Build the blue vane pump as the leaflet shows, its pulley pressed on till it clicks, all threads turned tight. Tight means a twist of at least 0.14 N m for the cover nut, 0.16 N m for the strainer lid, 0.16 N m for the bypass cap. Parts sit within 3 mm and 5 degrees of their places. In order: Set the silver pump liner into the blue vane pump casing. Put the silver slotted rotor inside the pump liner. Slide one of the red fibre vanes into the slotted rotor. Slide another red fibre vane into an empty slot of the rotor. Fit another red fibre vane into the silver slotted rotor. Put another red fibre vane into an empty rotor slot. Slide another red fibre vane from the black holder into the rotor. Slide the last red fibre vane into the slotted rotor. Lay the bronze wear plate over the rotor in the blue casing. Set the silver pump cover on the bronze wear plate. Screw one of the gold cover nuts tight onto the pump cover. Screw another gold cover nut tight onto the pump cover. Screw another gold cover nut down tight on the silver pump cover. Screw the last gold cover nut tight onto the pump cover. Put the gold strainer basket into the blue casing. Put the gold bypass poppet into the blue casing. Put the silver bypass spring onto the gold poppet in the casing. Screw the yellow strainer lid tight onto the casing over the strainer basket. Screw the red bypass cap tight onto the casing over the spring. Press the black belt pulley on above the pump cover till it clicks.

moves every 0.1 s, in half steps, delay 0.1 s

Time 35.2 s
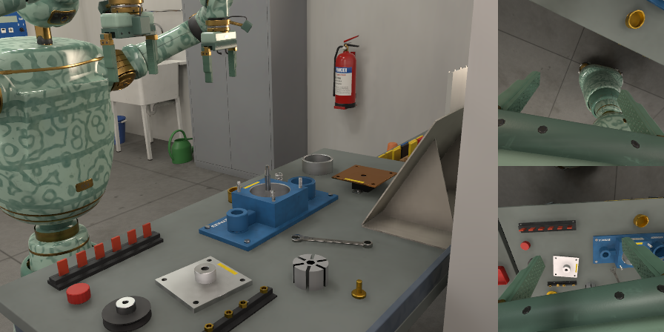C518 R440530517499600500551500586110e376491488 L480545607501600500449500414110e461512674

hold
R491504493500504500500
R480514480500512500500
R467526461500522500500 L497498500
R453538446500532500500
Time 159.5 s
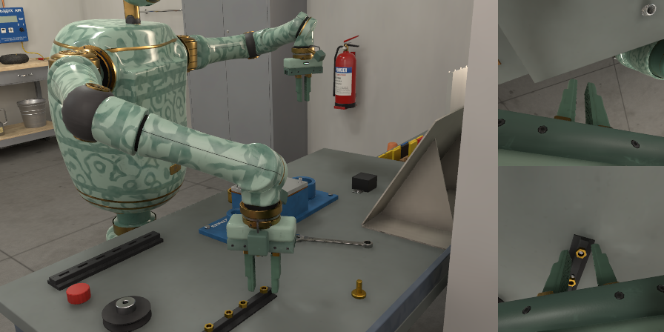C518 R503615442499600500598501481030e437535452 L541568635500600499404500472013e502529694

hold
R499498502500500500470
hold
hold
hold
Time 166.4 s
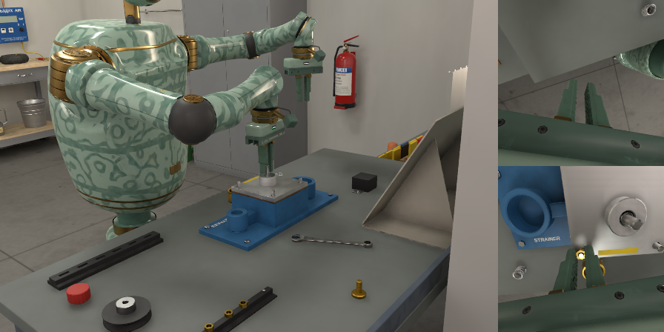C518 R509597548499600499446499416012e473548486 L541568635500600499404500472013e502529694

R498500499500608500500e502496501
R498500499500606500500e503496500
R498500499500606500500e502498501
R498498499500608500500e500502503
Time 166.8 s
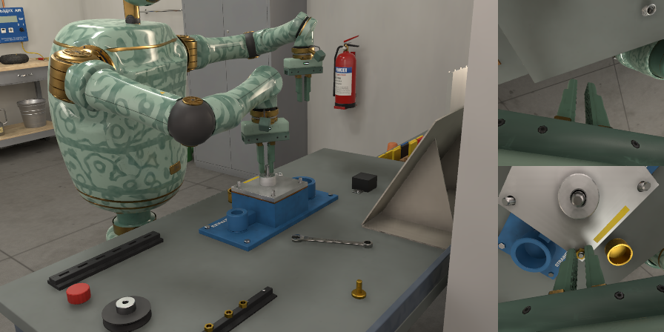C518 R509597548500600499401500489012e473548486 L541568635500600499404500472013e502529694

R498498499500602500500
R500498500500564500500
R500498500500524500500
R500498500500504500500
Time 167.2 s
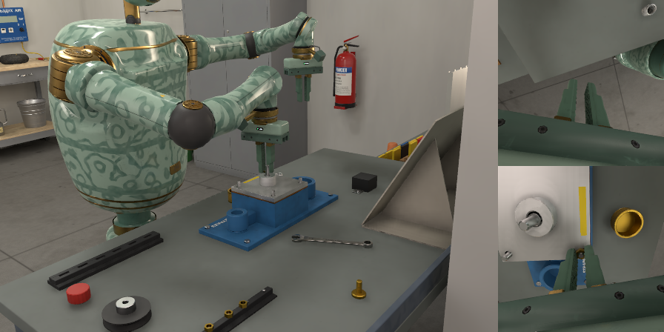C518 R509597548500600499415500553012e472550487 L541568635500600499404500472013e502529694

hold
R500498500500500500510
hold
hold
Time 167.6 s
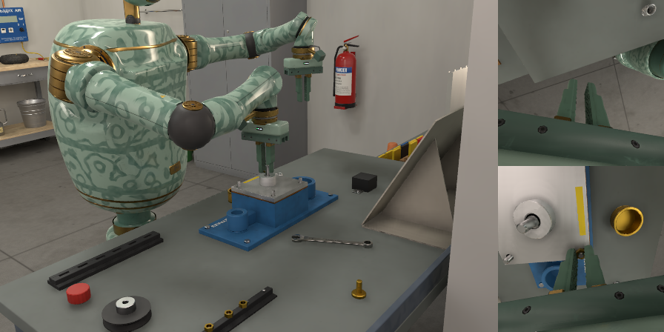C518 R509597548500600499416500554014e472550487 L541568635500600499404500472013e502529694

hold
R498500499500492500500
R498500499500454500500
R499500502500414500500
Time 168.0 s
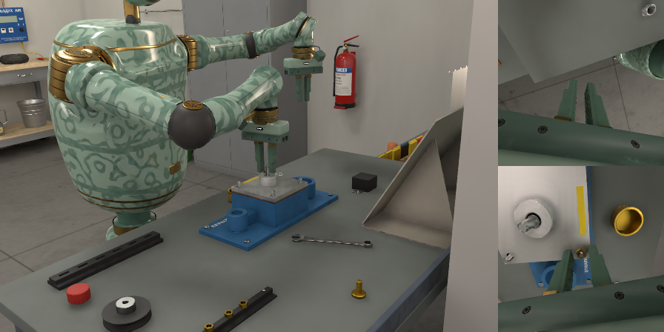C518 R509597548500600499415500552022e472550487 L541568635500600499404500472013e502529694

R499500502500394500500
R500498500500390500500
R498498499500390500500
R497498500500390500500
